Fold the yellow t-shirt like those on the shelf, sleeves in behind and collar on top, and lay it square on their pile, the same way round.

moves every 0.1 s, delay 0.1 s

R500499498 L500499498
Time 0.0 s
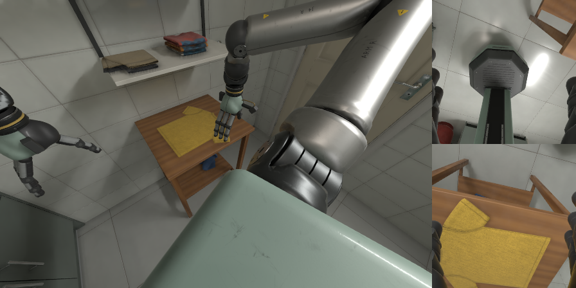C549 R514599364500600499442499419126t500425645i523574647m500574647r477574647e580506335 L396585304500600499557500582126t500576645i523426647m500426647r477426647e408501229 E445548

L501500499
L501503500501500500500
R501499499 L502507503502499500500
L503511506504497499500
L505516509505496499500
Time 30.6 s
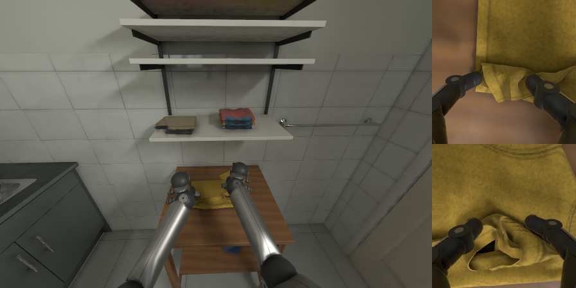C529 R525652401497588547600500505043t500469645i523602629m500529646r477602629e542624290 L463654383498590543600500505043t500531645i523397629m500471647r477398629e444630278 E497529

R499492504503500500500 L499491505502500500500
R500491504503500500500 L498490505
R500492503503500500500 L498490504502500501500
L499493502
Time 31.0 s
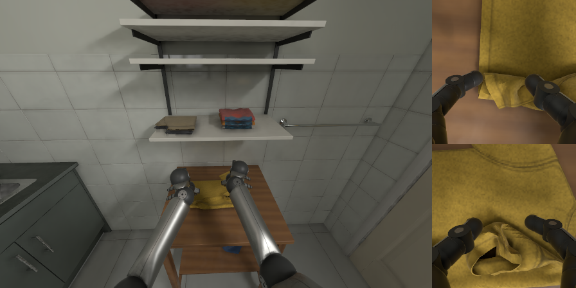C529 R525649403497586551600500505043t500469645i523602629m500529646r477602629e541624291 L462650386498589545600500505043t500531645i523397629m500471647r477398629e445629280 E497529

R500498500
hold
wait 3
R500499493 L501500494
R498499487499500500500 L502500489
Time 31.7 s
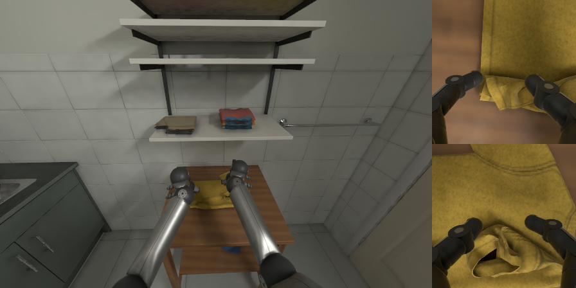C529 R525648404497585552600500505043t500469645i523602629m500529646r477602629e541624291 L462650386497589546600501505043t500531645i523397629m500471647r477398629e444628281 E497529

R497500483 L503500485
R496500481498500500500 L504500483
R497500480498500500500 L504501482
R497500480498500500500 L504501483
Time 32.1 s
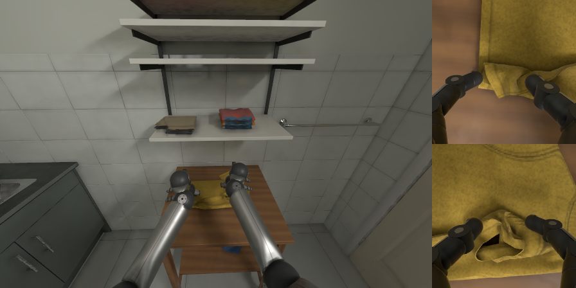C529 R524649397497586551600500505043t500469645i523602629m500529646r477602629e544627288 L463650381497589546600501505043t500531645i523397629m500471647r477398629e441631278 E497529

R497500482498500500500 L503501484
R498500486498500500500 L503501487
R499499492 L501500492
R500499497
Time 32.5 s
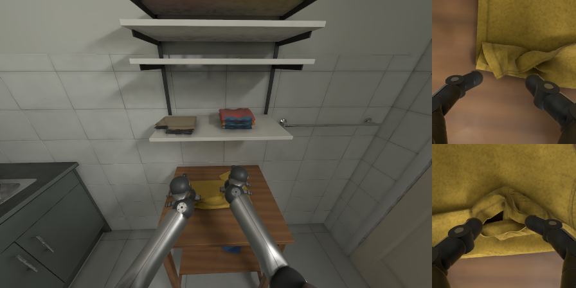C529 R522649390497587548600500505043t500469645i523602629m500529646r477602629e548629286 L465651375497589546600501505043t500531645i523397629m500471647r477398629e437633275 E497529

hold
hold
R500504491t500502500m500499500 L503506495t500498500m500502500
R500509482499500500500t500505500m500496500 L505513491t500495500m500505500
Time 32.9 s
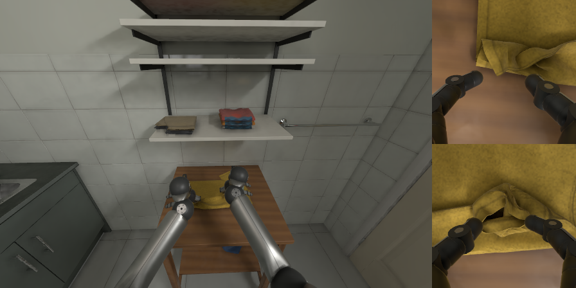C529 R522649390497588548600500505043t500469645i523602629m500529646r477602629e548629285 L465651374497589546600501505043t500531645i523397629m500471647r477398629e436633274 E497529

R501512478 L505516489t500492500m500508500
R500511480499500500500t500505500m500496500 L505515490t500492500
R500511486t500505500m500496500 L503513493t500492498i500501501m500511497r500502502
R500509494499500500500t500507498i500499502m500490497r500499501 L501508497t500499500i500501500m500501500r500499500
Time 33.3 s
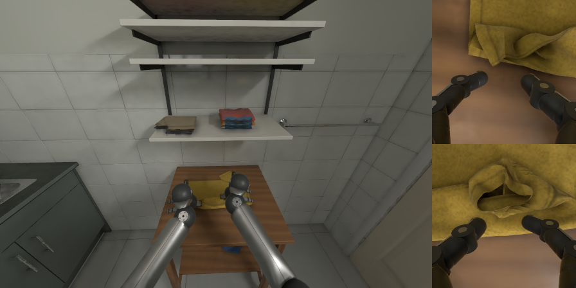C529 R522654382497588547600500505035t500473645i523602629m500525646r477602629e552633280 L467658370497589546600500505030t500525645i523397629m500477647r477398629e437636270 E497529

R500508497t500501500i500501500m500499500r500501500 L500507498t500498500m500502500
R500507498t500503500m500497500 L500507499t500496499m500505499r500501500
R500507497t500510497i500497502m500487496r500496503 L500507499t500484495i500501500m500523491r500503503
R500507498t500500501i500500499m500501501r500499500 L501506499t500499501i500496496m500501501r500499499
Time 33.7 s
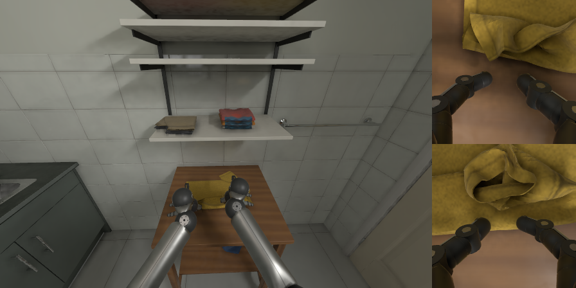C529 R522658380497589546600500505026t500477644i523603629m500521646r477603629e551635278 L467661370497589546600500505022t500522644i523401633m500481646r477398630e439637267 E497529

R500504502t500498501i500501499 L500503503t500497500i500496496m500504500r500498498
R500501507r500503498 L500499508t500506503i500496496m500489505r500496497
R499500510r500501500 L500496510m500493502
R499500510r500501500 L500496510t500503501
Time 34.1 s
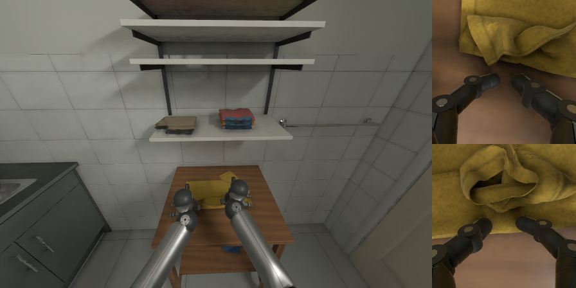C529 R522660382497589546600500505024t500478645i523603629m500520646r477602629e549635277 L467663372497589546600500505010t500516644i523403634m500489645r477400632e441637268 E497529

R499499510501500500500 L499496509
R499499511 L499496508
R499499511502500500500 L499496507
R499498512 L499496508
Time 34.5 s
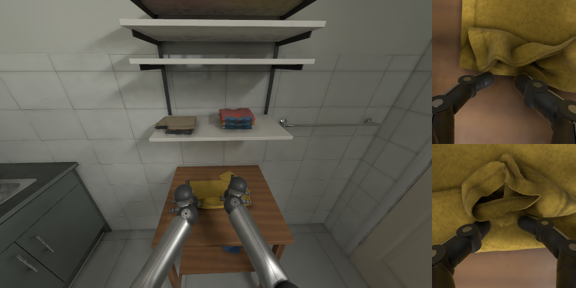C529 R522661386497589546600500505027t500477645i523603629m500521647r477603629e545633279 L467662376497589546600500505019t500519645i523404635m500483646r477397629e444635271 E497529

R499499511502500500500 L499497508
R500498511502500500500 L499498508
R500499510502500500500 L499499508
R499499510502500500500 L499499508
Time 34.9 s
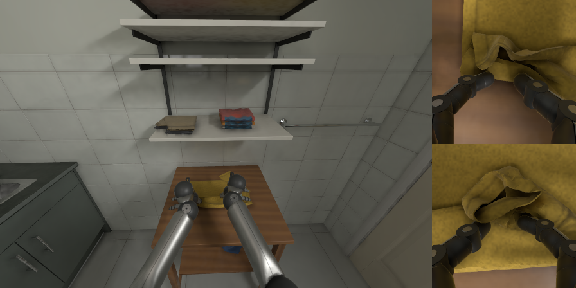C529 R522661392498587549600500505027t500477645i523603629m500522647r477603629e542631281 L467661380497589546600500505019t500519645i523404635m500482646r477397629e446634273 E497529

R499499510502500500500 L499499508
R499499510502500500500 L499499508
R500499510 L499499508
R499499510502500500500 L500498508
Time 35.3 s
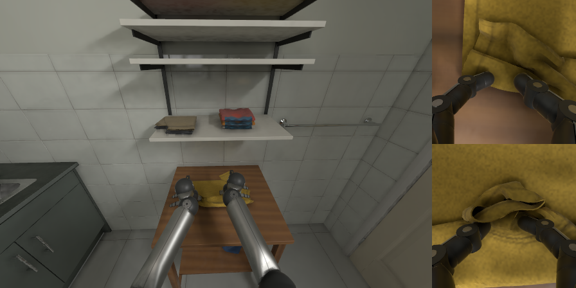C529 R521661397497586551600500505027t500477645i523603629m500522647r477603629e539629283 L466661384497589546600500505019t500519645i523404635m500482646r477397629e448632275 E497529

R499498510 L500498508
R500499509502500501500 L499499507
R500499506 L499500504
R500499501
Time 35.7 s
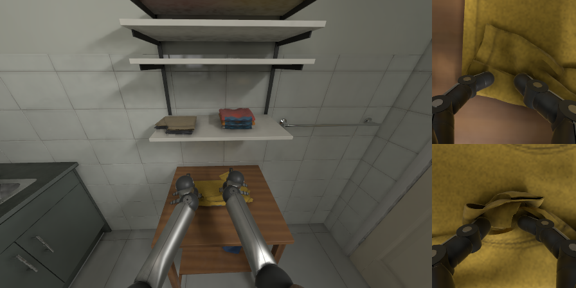C529 R521661402497585553600500506027t500477645i523603629m500522647r477603629e537627285 L466661387497589546600500505019t500519645i523404635m500482646r477397629e450630278 E497529

hold
hold
hold
R500498502501500500500 L500495500t500503500m500497500
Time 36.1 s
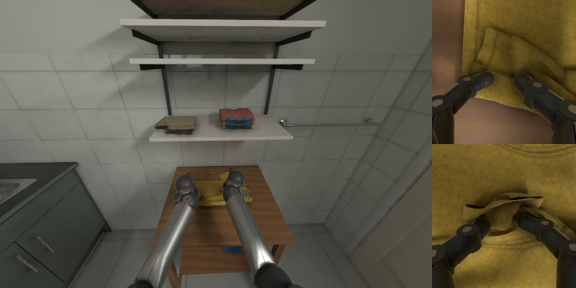C529 R521660402497585553600500506027t500477645i523603629m500522647r477603629e537626286 L466661388497589546600500505019t500519645i523404635m500482646r477397629e451630278 E497529

R500497506 L500492501t500507500m500493500
R499496508502500500500 L501490501t500510500m500490500
R499496508502500500500 L501491500t500512500m500489500
R500496507502500500500 L501491501t500512500m500488500
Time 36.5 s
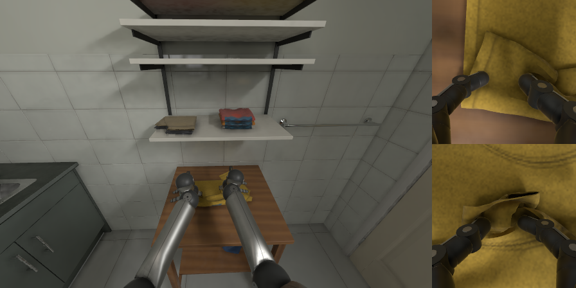C529 R521660405497584555600500506027t500477645i523603629m500522647r477603629e536625287 L466658389497589546600500505033t500526645i523404635m500475646r477397629e450629279 E497529

R500496507502500500500 L501491502t500513500m500488500
R499497508503500500500 L502491504t500513500m500488500
R499496511504500500500 L503491507t500512500m500489500
R500496512504500500500 L504490510
